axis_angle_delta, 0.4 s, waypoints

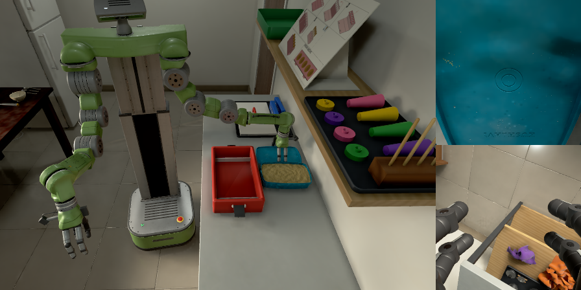R 666 -196 951, 37 7 -93, -91 -17 -38, 76, tips 18 -46 147, 18 46 146, -18 46 146, -18 -46 146. L 173 737 785, 0 0 -100, 99 -16 0, 126, tips 18 85 140, 18 -85 139, -18 -85 139, -18 85 139. Base. Camera 1209 174 1796, -75 15 -64, 18 98 1

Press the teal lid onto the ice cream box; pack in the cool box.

right position: 0.0 0.1 0.0; gripper: 7.7; thumb: 0.0 0.0 -0.1; index: 0.0 0.1 0.0; middle: 0.0 0.1 0.0; ring: 0.0 -0.1 0.0
left position: 0.0 0.0 4.7; rotation: -0.99 0.01 0.11 0.3; thumb: 0.0 -1.8 0.7; index: 0.0 2.8 0.9; middle: 0.0 2.7 0.9; ring: 0.0 -2.7 0.9
base: 0.0 0.0 0.0
